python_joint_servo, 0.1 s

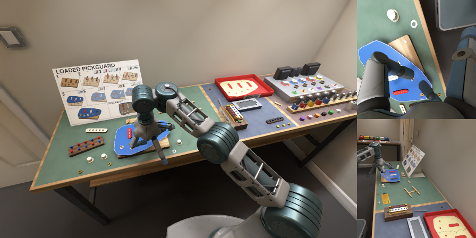R joints 65 -112 61 21 -53 93 -24, 451 269 64, 11 6 -99, -57 82 -1, 20, tips 0 -20 127, 124 0 138, 0 20 127, -124 0 138. Torso joints 442. Base. Head -3 44. Camera 22 159 618, 72 -3 -69, -5 -100 0
arm.servo_j([1.131, -1.953, 1.058, 0.370, -0.928, 1.617, -0.427])
arm.gripper.move(0.020)
arm.move_thumb(0.000, -0.020, 0.127)
arm.move_index(0.124, 0.000, 0.138)
arm.move_middle(0.000, 0.020, 0.127)
arm.move_ring(-0.124, 0.000, 0.138)
torso.move(0.442)
base.move(0.000, 0.000, 0.000)
head.move(-0.046, 0.767)

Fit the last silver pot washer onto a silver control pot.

arm.servo_j([1.444, -2.162, 1.079, 0.331, -0.916, 1.646, -0.301])
arm.gripper.move(0.021)
arm.move_thumb(0.000, -0.019, 0.127)
arm.move_index(0.123, 0.000, 0.139)
head.move(-0.045, 0.768)
